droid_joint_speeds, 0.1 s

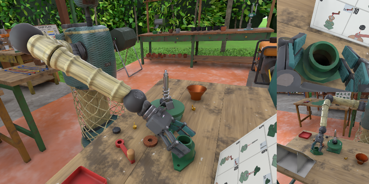R joints 115 40 37 85 -135 -13 -100, 1024 -326 53, 80 19 -57, 23 -97 -1, 78. Torso joints 505. Base. Camera 1207 -730 453, -63 66 -41, 74 66 -8

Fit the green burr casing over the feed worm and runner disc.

[0.00, -0.02, -0.01, -0.02, 0.00, 0.00, 0.00, 0.45, 0.000, 0.000, 0.000, 0.00]
